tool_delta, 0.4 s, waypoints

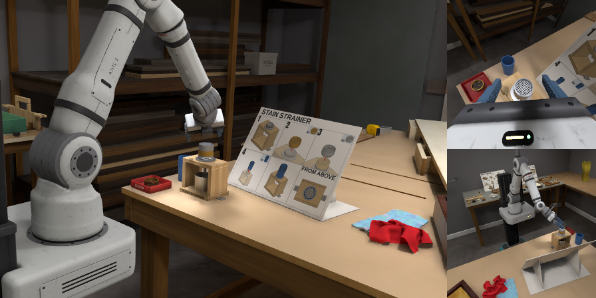R -47 310 1487, -2 60 80, 97 -19 17, 88. Camera 506, 1 23 97, 100 -5 0

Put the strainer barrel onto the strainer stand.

R530481515524514428500
